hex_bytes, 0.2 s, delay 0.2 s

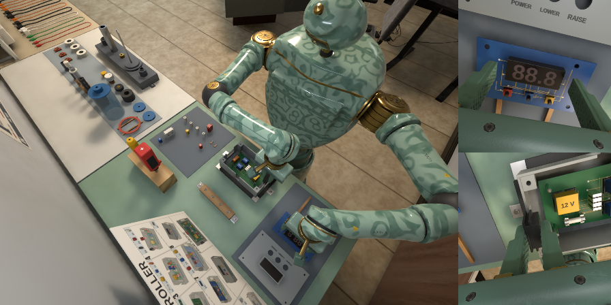R 137 662 291, 0 100 1, -72 0 70, 15. L 219 711 101, 0 100 0, -71 1 70, 86. Base. Camera 1616, 0 86 51, 100 0 0

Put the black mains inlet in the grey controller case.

7F97FF82D800800800FFF800800800800800800380800800800
